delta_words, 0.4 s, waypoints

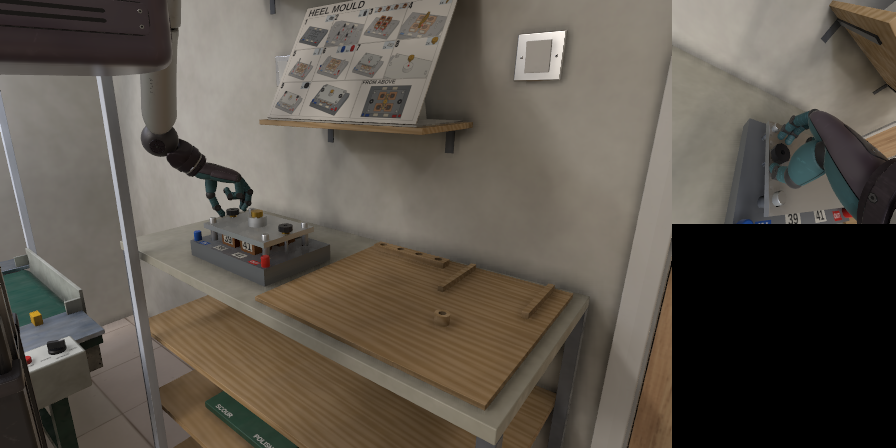R -262 273 1036, 16 98 10, 86 -19 48, 39, tips 16 20 124, 24 74 125, 6 74 125, -10 40 65, -21 40 58. Base. Camera 380, 0 29 96, 100 1 0

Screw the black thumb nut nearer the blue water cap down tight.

R left 1 near 5 tipnear 1 ccw 41 open 1t500500500i500500500m500500500r500500502l500499501 B500500500
